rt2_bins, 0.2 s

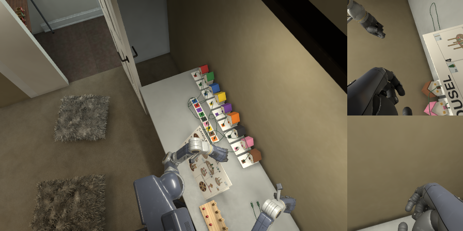R 642 11 340, 24 39 -89, 86 -51 0, 11, tips 18 28 106, 17 66 108, 6 43 74, -10 40 66, -21 39 60. L 422 327 352, 55 33 -77, -50 87 1, 12, tips 17 -28 107, 17 -66 108, 6 -43 75, -10 -40 66, -21 -39 59. Base. Camera 81 37 1607, 10 43 -89, 96 -29 -3

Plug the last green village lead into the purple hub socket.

0 128 131 128 127 128 128 226 128 128 128 128 128 128 128 128 128 128 128 128 128 128 128 128 131 127 127 128 128 225 128 128 128 128 128 128 128 128 128 128 128 128 128 128 128 127 122 130
